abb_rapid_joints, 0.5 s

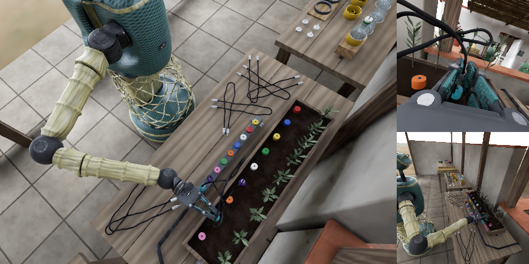R joints 83 76 84 104 -26 32 114, 886 -531 146, 100 -2 2, -2 -100 0, 11. Torso joints 522. Camera 931 -605 1100, -28 30 -91, 81 59 -5
MoveAbsJ [82.5,76.4,84.5,104.5,-26.4,32.3,114.3], vmax, fine, tool0;
g_MoveTo 11.1;
Set_torso [521.9];

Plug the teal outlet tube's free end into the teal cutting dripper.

MoveAbsJ [81.5,75.9,84.1,103.8,-27.8,32.6,115.9], vmax, fine, tool0;
g_MoveTo 0.0;
